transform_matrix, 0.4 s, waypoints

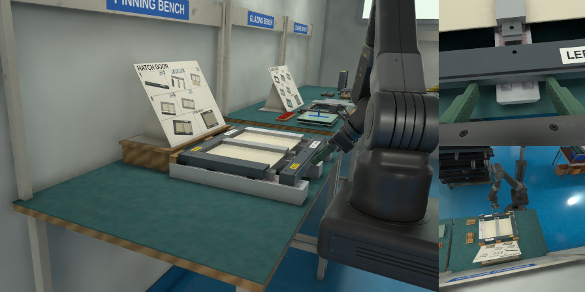R 284 -385 850, 65 2 -76, 3 -100 0, 90. Base. Camera 56 779 1202, 44 -86 -28, -88 -47 4
matrix: 0.759 0.028 0.651 0.284 0.021 -1.000 0.019 -0.385 0.651 -0.001 -0.759 0.850; gripper: 0.090
base: 0.000 0.000 0.000

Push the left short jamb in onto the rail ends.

matrix: 0.754 0.037 0.655 0.307 0.024 -0.999 0.029 -0.385 0.656 -0.006 -0.755 0.850
